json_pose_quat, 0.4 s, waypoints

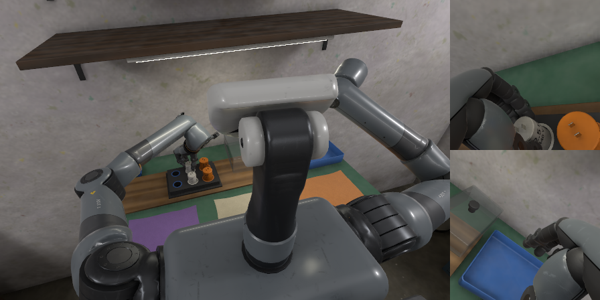R 499 -344 291, 0 0 -100, 100 0 0, 96, tips 17 -13 122, 29 106 124, 6 107 125, -18 107 121. L 667 71 69, 1 0 -100, -82 -57 0, 24, tips 16 -25 124, 25 -65 125, 6 -65 125, -14 -43 56. Base. Camera -110 88 715, 78 -18 -61, -25 -97 -4
{"right": {"position": [0.499, -0.344, 0.291], "rotation": [0.000, -0.707, -0.707, 0.000], "gripper": 0.096, "thumb": [0.017, -0.013, 0.122], "index": [0.029, 0.106, 0.124], "middle": [0.006, 0.107, 0.125], "ring": [-0.018, 0.107, 0.121]}, "left": {"position": [0.667, 0.071, 0.069], "rotation": [0.000, 0.886, -0.463, 0.004], "gripper": 0.024, "thumb": [0.016, -0.025, 0.124], "index": [0.025, -0.065, 0.125], "middle": [0.006, -0.065, 0.125], "ring": [-0.014, -0.043, 0.056]}, "base": [0.000, 0.000, 0.000]}

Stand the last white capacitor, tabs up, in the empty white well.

{"left": {"position": [0.666, 0.071, 0.067], "rotation": [-0.001, 0.884, -0.468, 0.003], "gripper": 0.010, "thumb": [0.017, -0.028, 0.123], "index": [0.025, -0.062, 0.125], "middle": [0.006, -0.064, 0.124], "ring": [-0.013, -0.042, 0.057]}}
